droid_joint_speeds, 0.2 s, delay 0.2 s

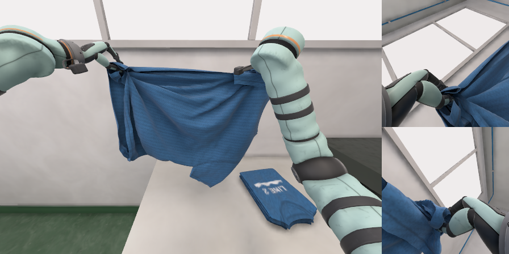R joints 85 31 -11 93 25 -118 68, 578 -260 735, 71 -41 -57, 50 -28 82, 0, tips 10 29 105, 18 41 105, 3 42 107. L joints 96 80 -53 92 88 -38 38, 573 235 738, 74 -35 -57, -52 23 -82, 0, tips 12 -29 105, 18 -41 105, 3 -42 107. Torso joints 359. Base. Head 0 22. Camera 101 2 726, 91 0 -40, 0 -100 0

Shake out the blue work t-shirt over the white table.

[-0.51, -0.08, 0.03, 0.62, -0.03, -0.22, 0.12, 1.00, 0.000, 0.000, 0.000, 0.000, 0.000, 0.000, 0.000, 0.000, 0.000, -0.49, 0.31, 0.11, 0.64, -0.88, 0.21, 0.84, 1.00, 0.000, 0.000, 0.000, 0.000, 0.000, 0.000, 0.000, 0.000, 0.000, -0.001, 0.000, 0.000, 0.00, 0.00, 0.00]
